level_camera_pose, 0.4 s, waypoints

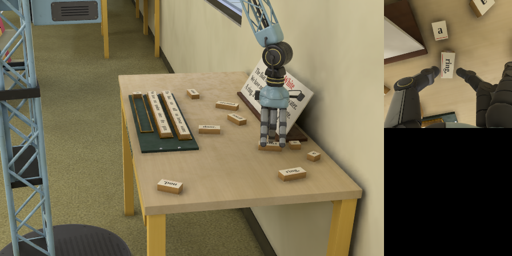R 291 694 1666, -1 100 -4, -10 -4 -99, 39, tips 0 -32 176, 30 125 157, 0 30 178, -30 121 160. Base. Camera 754, 1 38 93, 100 -2 0
R573674666499600496490496401039t500500500i500500500m500500500r500500500 B500500500

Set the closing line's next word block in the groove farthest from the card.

R573676666500600496490496401046t500496500m500504500r500503497
